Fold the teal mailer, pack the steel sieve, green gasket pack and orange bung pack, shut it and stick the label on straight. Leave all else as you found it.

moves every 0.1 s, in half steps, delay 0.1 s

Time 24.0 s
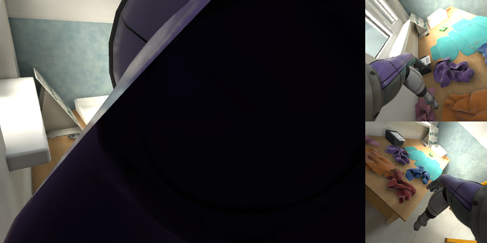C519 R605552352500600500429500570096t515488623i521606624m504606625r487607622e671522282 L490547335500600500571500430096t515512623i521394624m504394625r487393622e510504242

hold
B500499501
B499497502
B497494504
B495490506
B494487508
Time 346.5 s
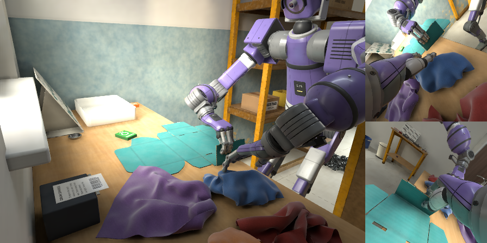C519 R540591438519595475554469422000t516541624i521553625m504553625r487552621e542559534 L545588382484598493538500407032t562402578i527359599m504351606r482363606e619511388

Lt493495496r500492492
Lt497498499m500498498
hold
hold
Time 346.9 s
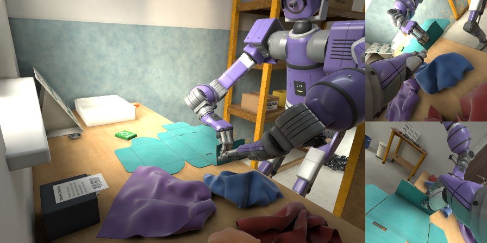C519 R540591438519595475554469422000t516541624i521553625m504553625r487552621e542559534 L545588382484598493538500408030t556396574i527357597m504346602r482355598e619511388

L511470506
L524440512e537446480
L528424514e544440481
Rt500524489i498477488m501495498 L527422516
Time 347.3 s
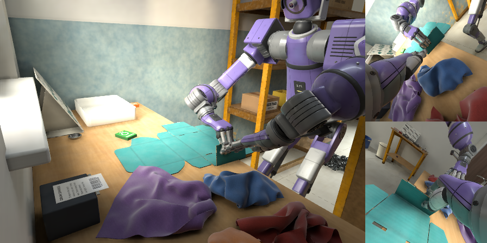C519 R540591438519595475554469422000t516541624i521553625m504553625r487552621e542559534 L548577384484598493538500408029t555396574i527357597m504346602r482355598e626502385

L523424517
L523420519
L521418519
L519424517
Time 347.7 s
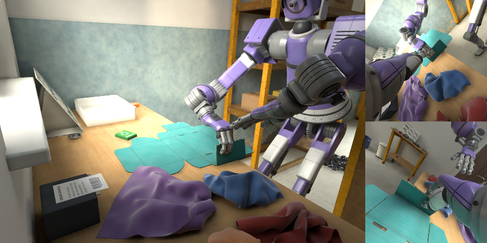C519 R540591438519595475554469422000t515541624i521553625m504553625r487552621e542559534 L553560388483598493538500408029t555396574i527357597m504346602r482355598e635492383

L512450510
hold
hold
hold
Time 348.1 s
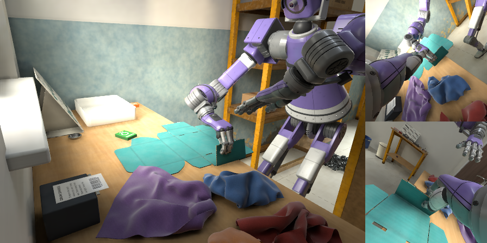C519 R540591438519595475554469422000t515541624i521553625m504553625r487552621e542559534 L555554389484598493538500408029t555396574i527357597m504346602r482355598e638489383

hold
Lt514509503i499502502m500501501
Lt530537517i497506506m500505503r501502502
Lt523570533i496510509m500514506r503506504
Lt489596538i496511508m500519505r504508504
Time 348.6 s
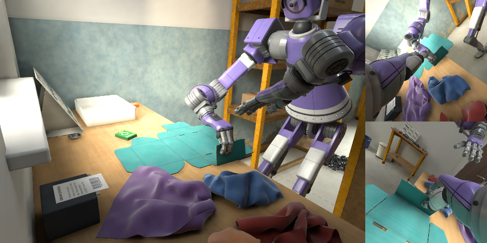C519 R540591438519595475554469422000t515541624i521553625m504553625r487552621e542559534 L555554389484598493538500407045t577416584i525361601m504350605r483357599e638489383

Lt443601520m500513501r504508503
Lt439572502
Lt458537492i499501500m500503499r501505502
Lt481516491
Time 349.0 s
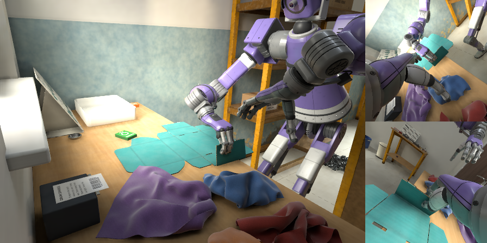C519 R540591438519595475554469422000t515541624i521553625m504553625r487552621e542559534 L555554389484598493538500407096t528526614i522370607m504367608r487366603e638489383

Lt492507494
Lt497504495
L502498498500498498500t498501498
L506496489498494498500
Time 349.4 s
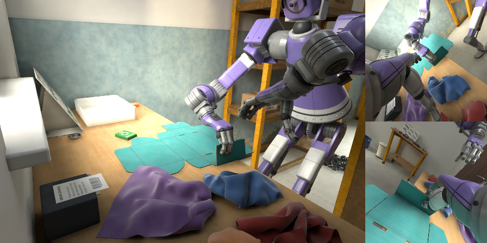C519 R540591438519595475554469422000t515541624i521553625m504553625r487552621e542559534 L555554389484598493538500408096t516536607i521370607m504369608r488369604e638489383

L515496478495488497500
L523494464495482497500
L532490455493476497500
L540488447493470495500
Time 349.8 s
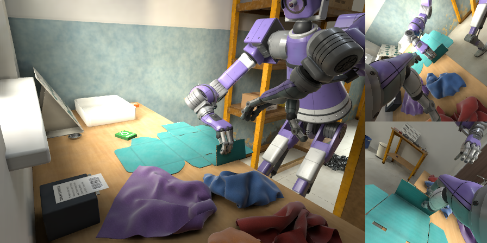C519 R540591438519595475554469422000t515541624i521553625m504553625r487552621e542559534 L559553383487599489548496412096t515536606i521370607m504369608r488369604e644488383

L548488442493464495500e553482502
L555488437493458495500e561482505
L563488436495452497500e572492505
L568492439500448500500e578498508
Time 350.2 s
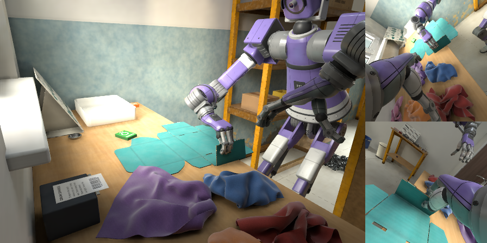C519 R540591438519595475554469422000t515541624i521553625m504553625r487552621e542559534 L570550370495598481571490430096t515536606i521370607m504369608r487369604e657485384

L568498445503446504500
L568502453507442507500
L560510467512442510500e577532515
L547518479516444514500e571542517
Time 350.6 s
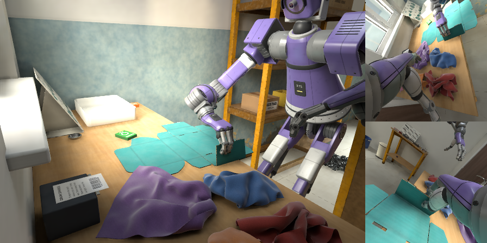C519 R540591438519595475554469422000t515541624i521553625m504553625r487552621e542559534 L585550359499599484593495464096t515536606i521370607m504369608r487369604e675490387

L533524493521446519500e568558522
L523532503523450519500e560574521
Rt501523489r500498499 L513542508521456515500e546590523
L509550507515462508500e530600522
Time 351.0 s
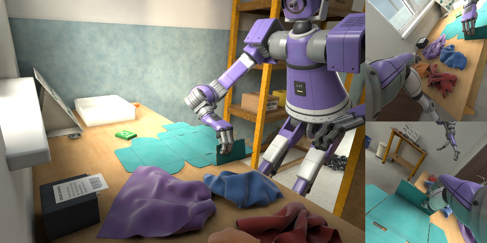C519 R540591438519595475554469422000t515541624i521553625m504553625r487552621e542559534 L591556359489599497599511503096t515536606i521370607m504369608r487369604e687505391

L505556503508466501500e511608521
L492552499502470498500e493598517
L482550499499470496500e478598517
L465536497496468499500e464592516
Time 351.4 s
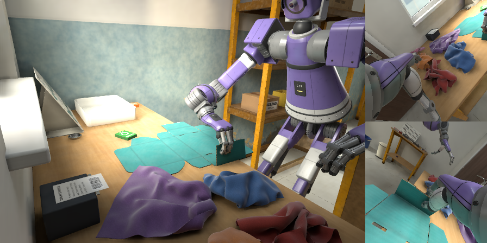C519 R540591438519595475554469422000t515540624i521552625m504552625r487552621e542559534 L591567359489599500595511528096t515536606i521370607m504369608r487369604e687527395

L455526497492468499500e451584513
L449514496490468502500e443574513
L441502497488468504500e435568512
L428492507487472506500
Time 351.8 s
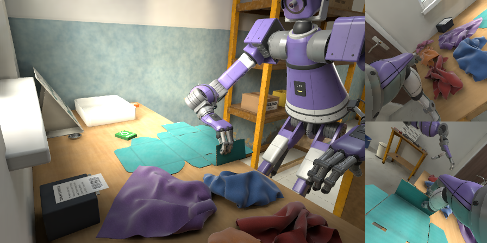C519 R540591438519595475554469422000t515540624i521552625m504552625r487552621e542559534 L581572358489599493586513549096t515536606i521370607m504369608r487369604e675543398

L402486533488482512500
L383480566490496516500e410536506
L382480589494512515500e419518500
L393480597496520513500e429506499
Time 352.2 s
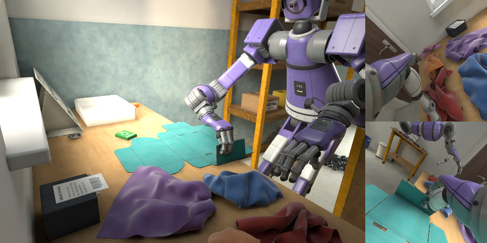C519 R540591438519595475554469422000t515540624i521552625m504552625r487552621e542559534 L559568368482597484580524556096t515536606i521370607m504369608r487369604e656551399

L408480597498522512500e438502501
L421478591498520512500e443498501
L434478583498518510500e451496499
L444478573497518509500e456494501
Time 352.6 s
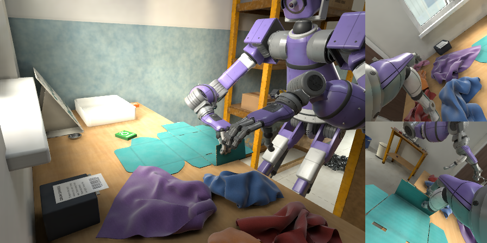C519 R540591438519595475554469422000t515540624i521552625m504552625r487552621e542559534 L539564388471595486584532543096t515536606i521370607m504369608r487369604e643551399

L458482559497514507500e466494501
L469486549499510506500e474496500
L477490536499508504500e480496501
L487494520e488498502
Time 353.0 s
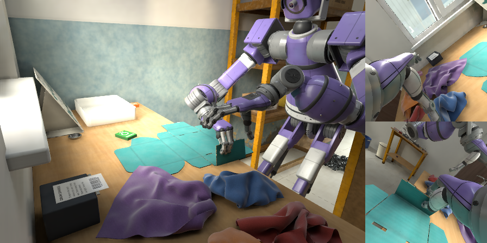C519 R540591438519595475554469422000t515540624i521552625m504552625r487552621e542559534 L530560400466593487587537534096t515536606i521370607m504369608r487369604e637550399

L495496509
L500500502500502500500
L500500500
hold
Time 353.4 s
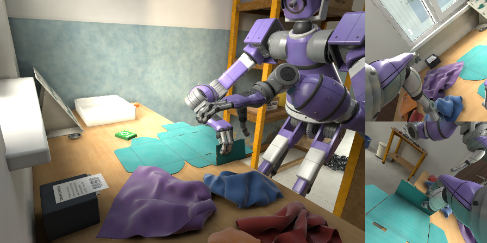C519 R540591438519595475554469422000t515540624i521552625m504552625r487552621e542559534 L529559402465593487587537532096t515536606i521370607m504369608r487369604e636550399

hold
R502500502 B501500500
R507500503 B503500500
R509500507 B505500500
R511502508 B508500500
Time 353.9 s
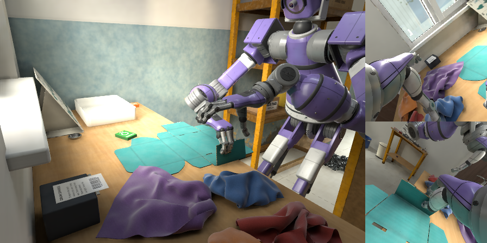C519 R541591438519595475554469422000t515540624i521552625m504552625r487552621e541559535 L528559401465593487587537532096t515536606i521370607m504369608r487369604e635550398

R516502512 B510500500
R520502513 B512500500
R522500515 B513500500
R525500516 B515500500
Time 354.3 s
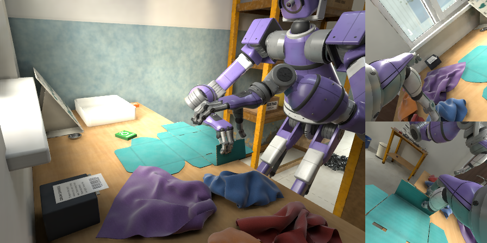C519 R541591438519595475554469422000t515540624i521552625m504552625r487552621e539561536 L525559399465593487587537532096t515536606i521370607m504369608r487369604e631550396

R527500516 B515500500
R527502516 B516500500
R527502518 B515500500
R525500516 B514500500
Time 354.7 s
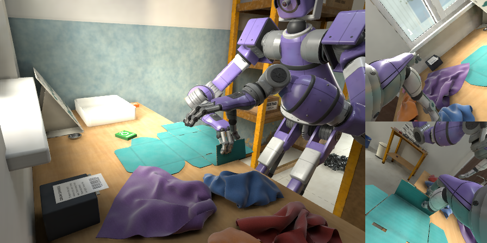C519 R541591438519595475554469422000t515540624i521552625m504552625r487552621e535562537 L519559395465593487587537532096t515536606i521370607m504369608r487369604e625550392

R522500515 B513500499
R520502513 B512500499
R518502511 B510500500
R514500510 L500500500 B508500500
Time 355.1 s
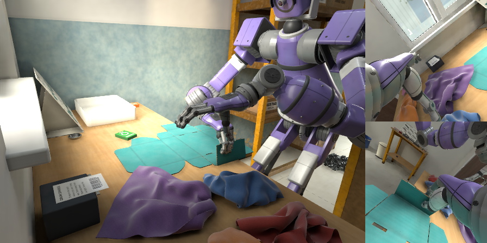C519 R541591438519595475554469422000t515540624i521552625m504552625r487552621e532563538 L514560392465593487587537532096t515536606i521370607m504369608r487369604e621550389

R509500507 B506500500
hold
R502500500
hold
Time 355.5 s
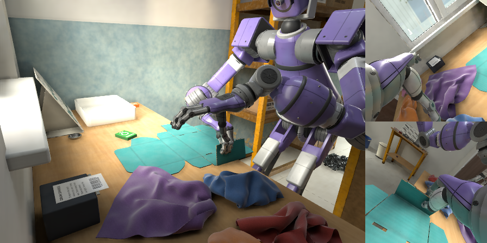C519 R541591438519595475554469422000t515540624i521552625m504552625r487552621e531563538 L513560391465593487587537532096t515536606i521370607m504369608r487369604e620550388

hold
Rt502524489i498477487m500495497
hold
hold
L498502500500498500500t500496505i500505505m500505505r500506505
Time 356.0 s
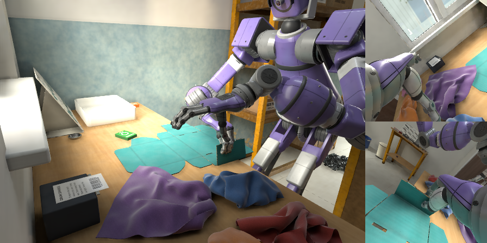C519 R541591438519595475554469422000t515540624i521552625m504552625r487552620e531563538 L513559391465593487587537532096t515536606i521370607m504369608r487369604e620550388

L496504501502496498500t500493507i500508507m500508507r500508507
L492510503502496498500t500488509i500511510m500513510r500512510
L488514504501496496500t500489507i500512509m500513509r500512509
L486520502503496493500i500513509m500513509r500513508
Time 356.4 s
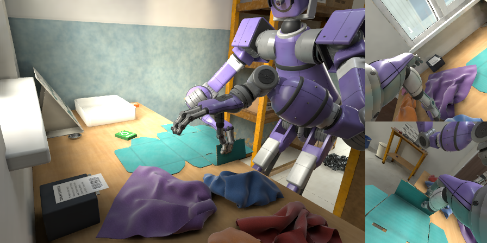C519 R541591438519595475554469422000t515540624i521552625m504552625r487552620e531563538 L511562392467594487587535535096t515525616i521381617m504382618r488381615e617551389

L484522502503496493500t500496503i500514508m500512507r500513507
L482526503503496493500t500497502i500515506m499513504r500513504
L480530501503496491500t500496502i500509503m499513502r500511502
L478532503503498491500t500493503i500510501m500511500r500511501
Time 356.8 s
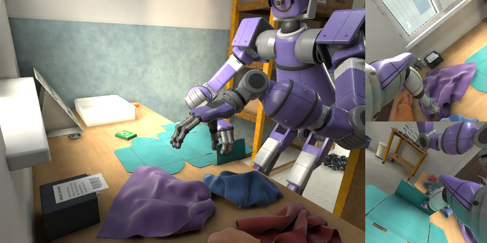C519 R541591438519595475554469422000t515540624i521552625m504552625r487552620e531563538 L508567392473596489588529538096t515519619i521399625m504398625r488398621e612552392

L476534504503498491500t500492504i500508500m500512500
L474540502504498489500t500489504i500512500m500512500r500510500
L474542502504500487500t500489503i500512500m500513500r500511500
L472548500506500487500t500490501i500512500m500511500r500511500
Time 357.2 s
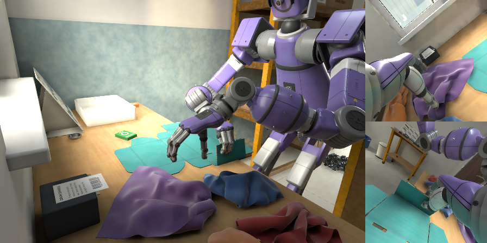C519 R541591438519595475554469422000t515540624i521552625m504552625r487552620e531563538 L503576393481598491589521540080t515507624i521412625m504413625r488410622e606552395

L468556501506500487500t500490500i500511500m500506500r500512500
L462570500507500483500t500489500i500505500m500505500r500505500
L462578500507500481500t500488500i500504500m500504500r500505500
L474568500506500487500t500488500r500503500
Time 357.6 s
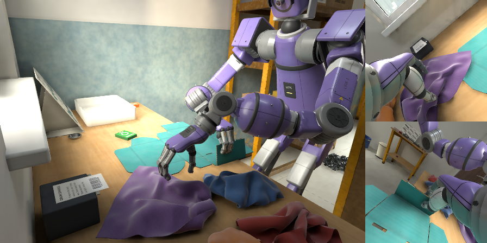C519 R541591438519595475554469422000t515540624i521552625m504552625r487552620e531563538 L495591393494600497591506541058t515494624i521421625m504421625r488420622e595551401

L490548498503500493500t500494500i500501500m500500501
L497534496501498496500t500494500i500506500m500503500r500508500
L500522498t500499500i500501500m500501500r500501500
L500512500500500500500t500497500i500501500r500501500
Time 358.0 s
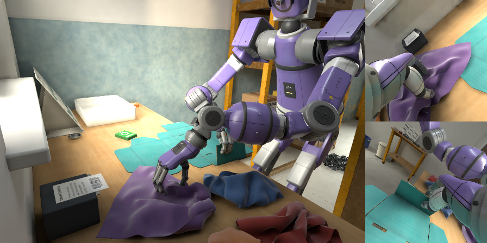C519 R541591438519595475554469422000t515540624i521552625m504552625r487552620e531563538 L494599392498600499591502541046t515486624i521426625m504424625r488426622e592552404

Lt500497500i500498500r500497500
L500500500
hold
Ri498478488m500496498
Lt500497500i500503500m500503500r500503500
Lt500495500i500505500m500505500r500505500
Lt500495500i500505500m500505500r500505500
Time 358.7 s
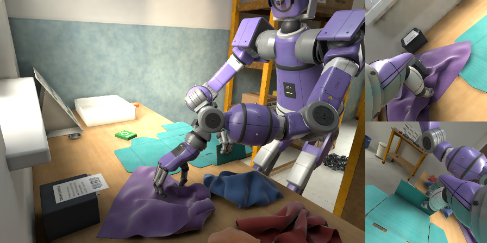C519 R541591438519595475554469422000t515540624i521552625m504552625r487552620e531563538 L494599392498600499591502541042t515482624i521425625m504425625r488425622e592552404

Lt500495500i500505500m500505500r500505500
Lt500495500i500505500m500505500r500505500
Li500505500m500505500r500506500
Lt500495500i500505500m500505500r500506500
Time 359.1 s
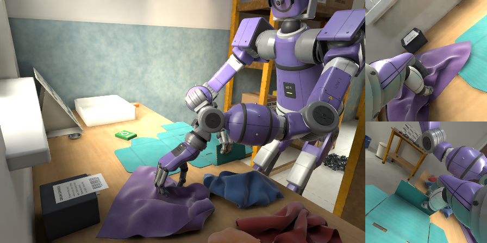C519 R541591438519595475554469422000t515540624i521552625m504552625r487552620e531563538 L494599392498600499591502541030t515477625i521432625m504431625r488431622e592552404

Lt500495500i500505500m500505500r500506500
L500498500t500495500i500506500m500505500r500506500
L500488500t500495500i500506500m500505500r500506500
L498476500498500502500t500495500i500506500m500505500r500506500e502490490
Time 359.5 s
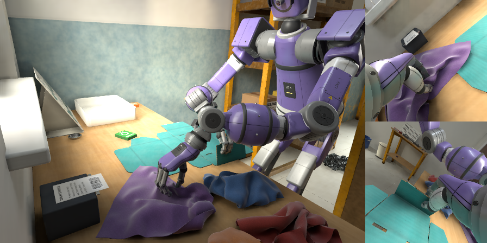C519 R541591438519595475554469422000t515540624i521552625m504552625r487552620e531563538 L494599392498600499591502541018t515471625i521439626m504438625r488439622e592552404

L498462502499500504500t500495500i500506500m500505500r500506500
L498452502499500504500t500495500i500506500m500505500r500506500
L496444501499500504500t500494500i500506500m500505500r500506500
L493436497497500507500t500494500i500506499m500505500r500506500
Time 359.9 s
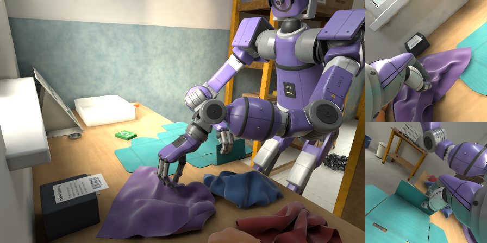C519 R541591438519595475554469422000t515540624i521552625m504552625r487552620e531563538 L493590393495600498591505541005t515465625i521446626m504444626r488447622e593549401

L493432495497500507500t500494500i501507499m500506500r500506499
L493430493497500507500i500502500m500501500r500500499
L490430489497500507500t500493498i500503499m500502499
L492436485497500507500t500491497i499504498m500502499
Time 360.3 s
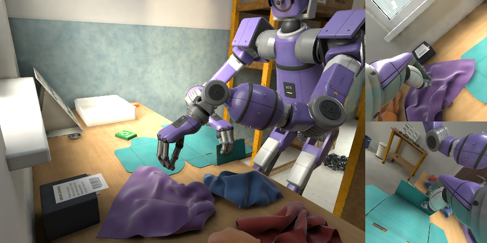C519 R541591438519595475554469422000t515540624i521552625m504552625r487552620e531563538 L492575391490599495591511541000t515461625i521449626m504449626r488451621e592546398

L491440479497500509500t501487495i499507497m500504498
L490448477497500509500t502487495i499508497
L494468485m500503499
L499490494498500502500
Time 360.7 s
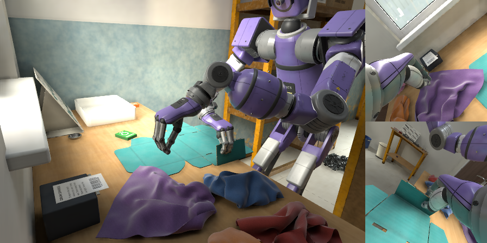C519 R541591438519595475554469422000t515540624i521552625m504552625r487552620e531563538 L490563387485599493590517541000t515457624i521449626m504450624r488449621e591542396

Lt502489496
Lt501491497i499507497
Lm501502499
hold
Lt502489496i499508497
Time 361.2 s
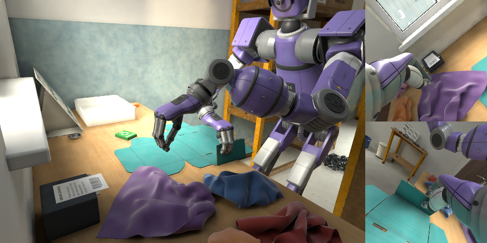C519 R541591438519595475554469422000t515540624i521552625m504552625r487552620e531563538 L490563387484598493590518541000t514457624i521449626m504451625r488449621e591542396

hold
Lt502488496
Lt502489496i500508497
hold
Lt502490496
L500504500i499507497
L503516506502500498500t501496498i499503498m500498499r500496501
L505532509501500496500t501500500i500500499m500497500r500497500e506508499
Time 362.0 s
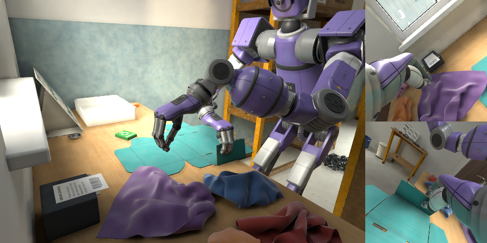C519 R541591438519595475554469422000t515540624i521552625m504552625r487552620e531563538 L490564387484598493590517541000t515457624i521449626m504450625r488449621e591543396

L508548511503500493500t500509500i500492500m500492500r500492500
L507556509503500491500t500505501i500496500m500495501r500497500
L506566511505500491500t500509500i500492500m500491500r500492500
L506574511505500491500t500503500i500497500m500496500r500497500
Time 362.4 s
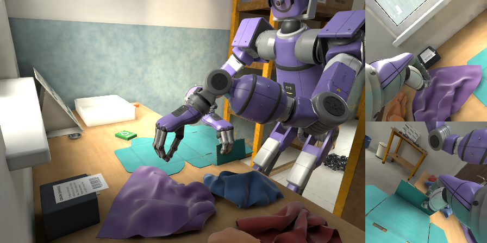C519 R541591438519595475554469422000t515540624i521552625m504552625r487552620e531563538 L491574389489599495590512541005t515463624i521443625m504444625r488443622e592546398

L506586511504500489500t500508500i500492500m500492500r500492500
L503588510504500487500t500503500i500497500m500498500r500498500
L503576506505500491500t500508500i500493500m500493500r500493500
L501554504503500495500t500511500i500490500m500490500r500490500
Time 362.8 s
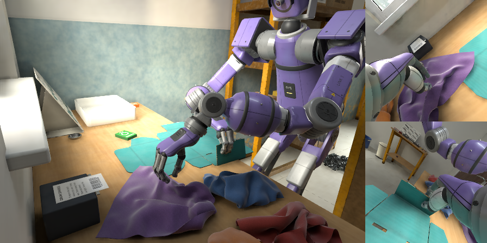C519 R541591438519595475554469422000t515540624i521552625m504552625r487552620e531563538 L493592392498600499591503541017t515469624i521437625m504437625r488436622e591550403

L500536500501500496500t500515500i500485500m500486500r500486500
Rm501497499 L500522500t500515500i500485500m500485500r500488500
Lr500490500
Li500495500
